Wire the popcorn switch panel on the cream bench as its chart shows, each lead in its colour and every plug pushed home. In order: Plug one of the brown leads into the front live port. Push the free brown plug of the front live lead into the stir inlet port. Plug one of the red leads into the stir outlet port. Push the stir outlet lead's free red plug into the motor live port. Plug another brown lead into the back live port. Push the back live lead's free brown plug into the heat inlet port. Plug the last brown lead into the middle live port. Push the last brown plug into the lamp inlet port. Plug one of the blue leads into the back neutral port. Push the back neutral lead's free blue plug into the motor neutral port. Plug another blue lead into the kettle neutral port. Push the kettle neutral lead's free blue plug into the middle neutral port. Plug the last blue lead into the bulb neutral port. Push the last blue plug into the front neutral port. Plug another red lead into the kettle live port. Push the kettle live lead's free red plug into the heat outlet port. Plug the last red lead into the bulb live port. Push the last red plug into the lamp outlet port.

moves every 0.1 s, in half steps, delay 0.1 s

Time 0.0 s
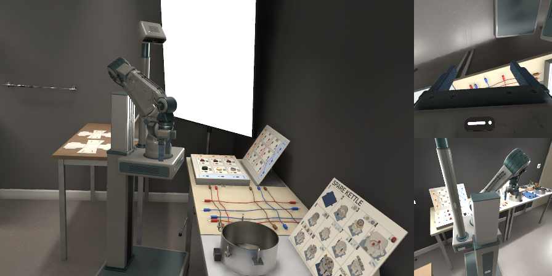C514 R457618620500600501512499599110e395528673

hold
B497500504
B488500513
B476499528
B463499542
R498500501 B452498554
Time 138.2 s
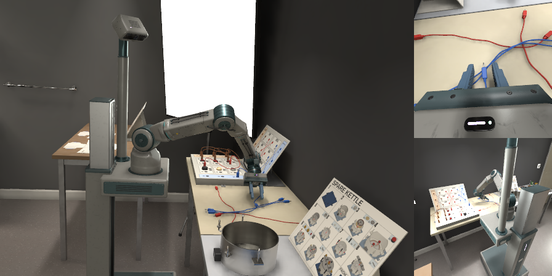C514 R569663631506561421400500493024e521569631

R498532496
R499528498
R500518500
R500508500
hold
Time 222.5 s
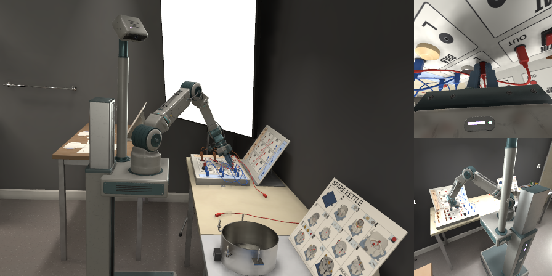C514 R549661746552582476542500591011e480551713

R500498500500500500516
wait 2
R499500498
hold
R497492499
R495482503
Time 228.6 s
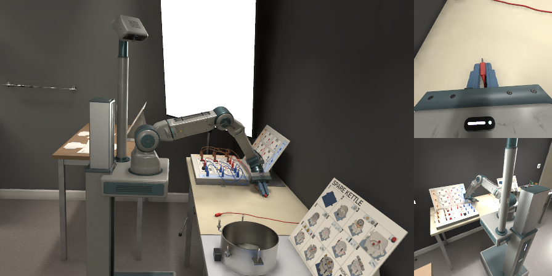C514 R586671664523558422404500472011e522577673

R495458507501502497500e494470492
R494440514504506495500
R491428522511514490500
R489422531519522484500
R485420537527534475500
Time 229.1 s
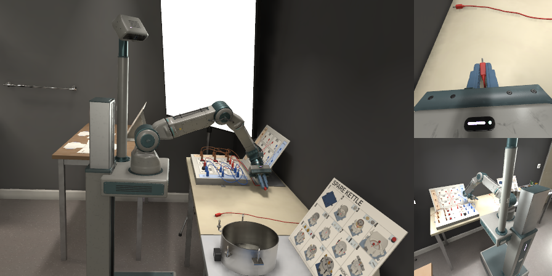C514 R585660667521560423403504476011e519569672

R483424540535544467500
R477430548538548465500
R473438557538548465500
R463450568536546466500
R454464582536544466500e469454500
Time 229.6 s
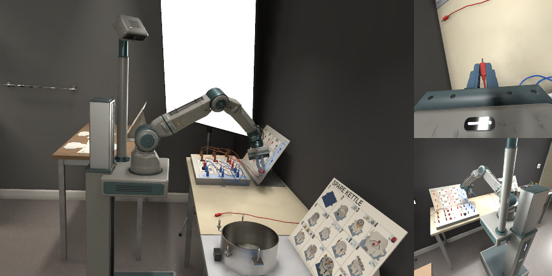C514 R579642678515575436407533516011e512553669

R445478594534542469500
R438488602532540470500
R434492608532538470500
R433494611532538470500
R433492606532540470500
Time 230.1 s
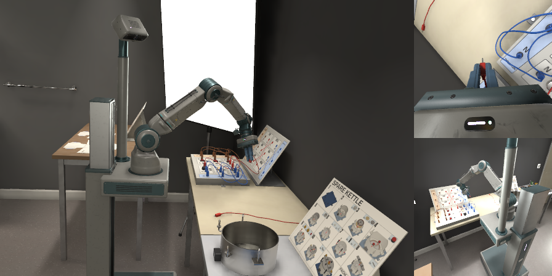C514 R566637702519587455432545558011e503543672

R431494607533540472500e461476533
R430494608533538472500e460478536
R429496606530538471500e457480542
R430496604530538471500e453484549
R428498605532538470500e450488552
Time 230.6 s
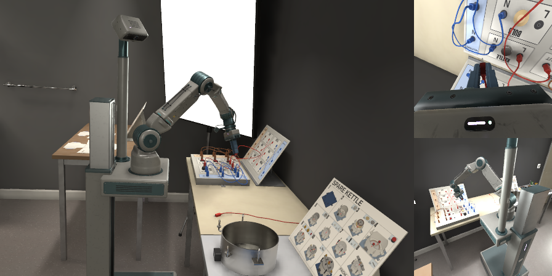C514 R548635729531591471468538587011e492536682

R431500603532538470500e451494557
R431506598530538471500e451502561
R439522587528536472500e456512563
R449542571527534473500
R464560548522528477500
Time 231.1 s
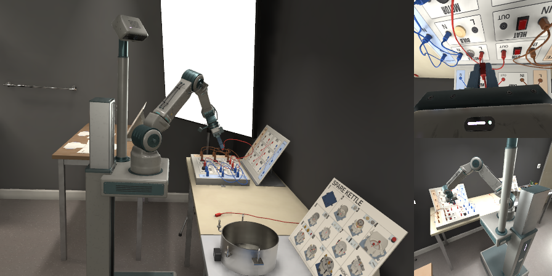C514 R531637755546587483506516599011e480536697

R476570528519522484500
R487566514512514489500
R494556505
R498538501502502499500
R500522500
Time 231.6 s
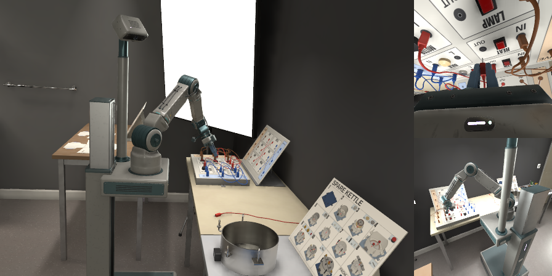C514 R525652763555582486524500597011e476544710

R500508500
hold
hold
hold
R502504499501500497500
R504508500500500496500
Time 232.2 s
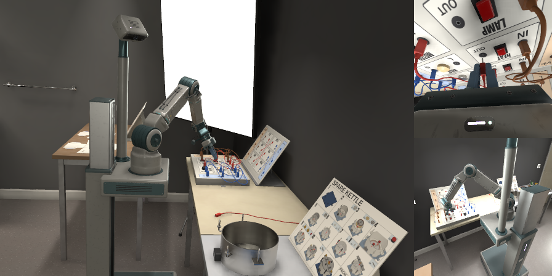C514 R525655763555582486524500597011e476546711

R504510500
R504510500
R502510499
R499512498
R498510501
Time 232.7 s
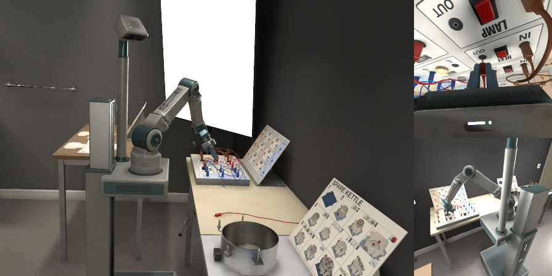C514 R526658763557581486524500597011e476547712

R500512500
hold
hold
hold
R501514497
R501524497
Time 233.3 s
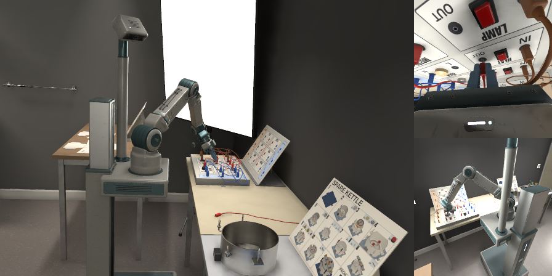C514 R526659763557581486524500597011e476548713

R501530497
R501532497
R501532497
R501530497
hold
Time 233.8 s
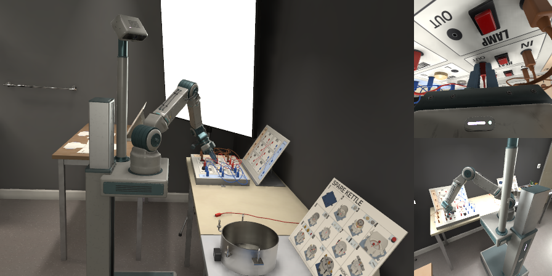C514 R526661763559580487524499597011e475550715

hold
R501522497
R501514497e516504492
R501506497
R501500497
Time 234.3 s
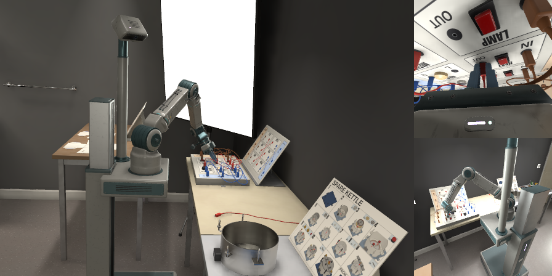C514 R526661763558580486524499597011e476550715

R501498497
hold
hold
R499498498500500500516
hold
hold
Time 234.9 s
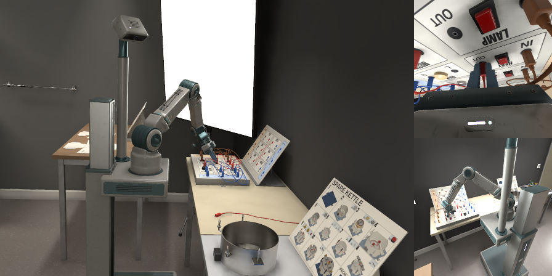C514 R526661763557581487524499597023e477549713

R500500500
R498496501
R496490500
R490474503
R484456504
R479434504500500500509
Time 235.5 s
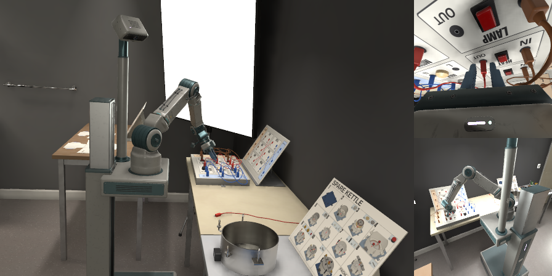C514 R525659763557581487524499597027e476548713

R479416502501500502500
R483412489501496506500
R486424464503492514500
R493448434504486525500
R496474405506482533500
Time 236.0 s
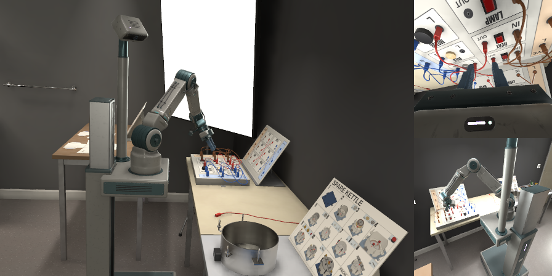C514 R520640761553584489521499598036e472535702

R501496383505478540500
R500510368504476543500
R501514362504476543500e536472378
R500516360501476542500e538484382
R501516358500478540500e540496385
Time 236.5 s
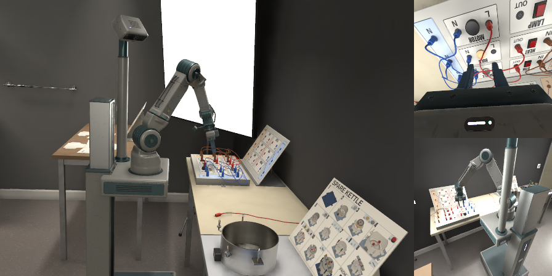C514 R519638732525597499502500600036e477522674

R501516358498478539500
R500514356496476540500
R500514356494476541500
R500514356491476540500
R502514355491478539500e536532421
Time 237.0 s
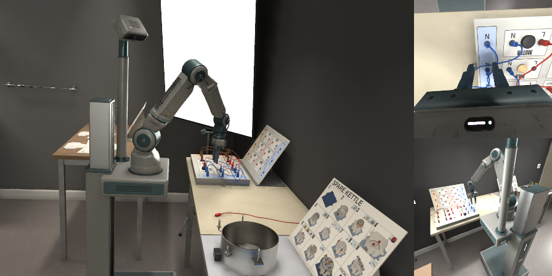C514 R519642696490600498482500598036e486523647

R501514353489478539500
R503514352486476539500
R503512352486476539500
R505512351483476538500e533542451
R504512350482476536500e535546455
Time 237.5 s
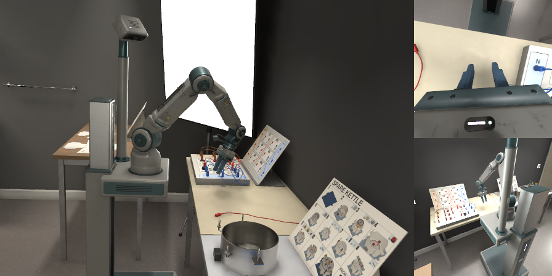C514 R519645659460590484463499593036e493531630

R506514349480476535500e536546461
R506520353479478533500e537550467
R507530355478478532500e541556470
R506542367478480527500e540562473
R507552382481482521500e542564476
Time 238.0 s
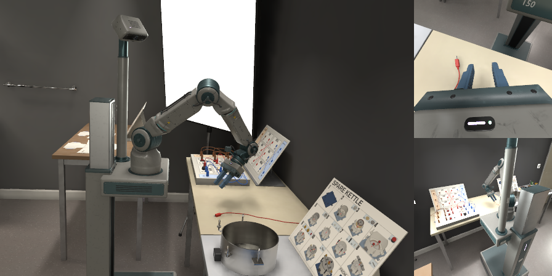C514 R520649622440571463446499584036e502543620

R505558410486486516500e536564479
R505556435489490510500
R504550460
R502536479
R502520490
